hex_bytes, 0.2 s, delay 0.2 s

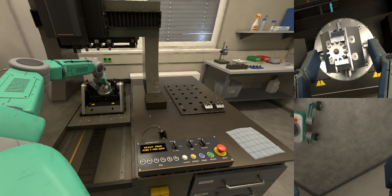R 563 147 -204, 0 100 0, 71 0 -71, 116. L -317 375 842, -5 87 50, 99 0 11, 70. Base. Head 45 28. Camera 468, 0 48 88, 100 0 0

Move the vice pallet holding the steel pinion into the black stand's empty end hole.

8008008008008008000017FC7F47F7800800800BE6800800800800800
